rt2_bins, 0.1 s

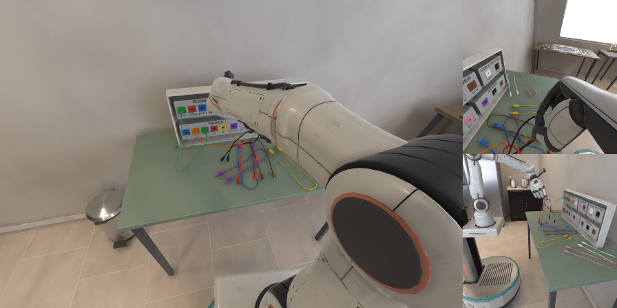R 597 -18 281, 46 -1 -89, -2 -100 0, 0, tips 25 57 155, 27 74 157, 9 64 89, -14 61 79, -31 59 72. Base. Camera 23 149 731, 71 -7 -70, -10 -100 0

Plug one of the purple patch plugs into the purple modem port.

0 128 128 128 128 128 128 255 128 128 128 128 128 128 128 128 128 128 128 128 128 128 128 128 128 128
